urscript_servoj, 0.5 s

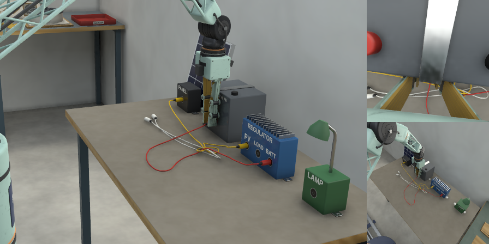R joints -18 54 83 0 42 18, 888 286 865, 0 0 -100, 0 -100 0, 28. Torso joints 148. Camera -2 -1384 1552, 40 85 -35, 91 -41 3
servoj([-0.3219, 0.9464, 1.4551, 0.0008, 0.7372, 0.3185])
rq_move(215)
set_torso([0.148])

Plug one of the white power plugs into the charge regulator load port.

servoj([-0.3311, 0.8816, 1.5181, 0.0024, 0.7424, 0.2962])
